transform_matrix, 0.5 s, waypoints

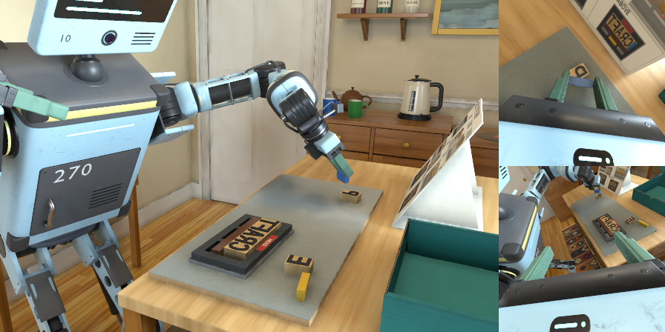R 415 -236 330, -1 91 -41, 100 -3 -9, 110. L 556 441 105, 35 53 -78, 83 -56 -1, 43. Base. Camera 1055 -506 426, -62 72 -29, 75 66 1
right matrix: 0.091 0.996 -0.007 0.415 0.406 -0.030 0.913 -0.236 0.909 -0.086 -0.407 0.330; gripper: 0.110
left matrix: 0.441 0.828 0.347 0.556 0.638 -0.561 0.528 0.441 0.631 -0.012 -0.775 0.105; gripper: 0.043
base: 0.000 0.000 0.000

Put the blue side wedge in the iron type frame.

right matrix: 0.091 0.996 -0.007 0.415 0.406 -0.031 0.913 -0.236 0.909 -0.086 -0.408 0.330
left matrix: 0.740 0.332 0.585 0.555 0.258 -0.943 0.210 0.334 0.621 -0.004 -0.784 0.105; gripper: 0.032
